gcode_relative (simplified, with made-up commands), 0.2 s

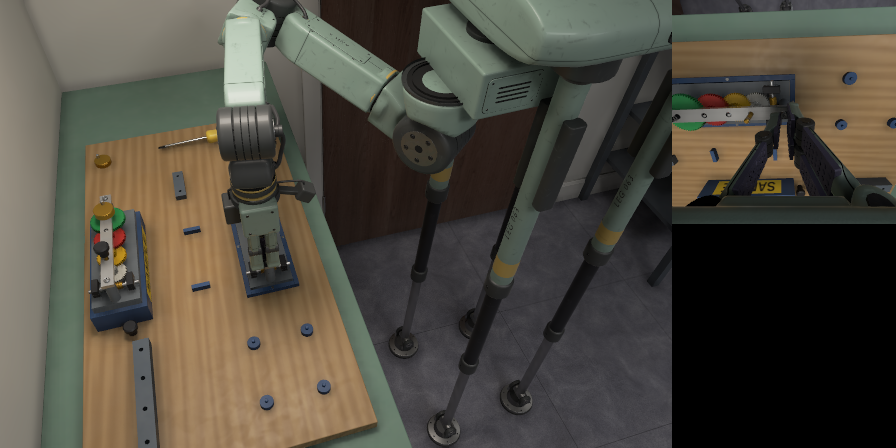R 557 95 96, 0 0 -100, 8 100 0, 8. Base. Camera 634 658 791, -22 -63 -74, -95 33 1

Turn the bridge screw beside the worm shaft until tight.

G91 G1 X-1.8 Y-2.9 Z-0.1 A0.1 B0.0 C-25.7 S5.2
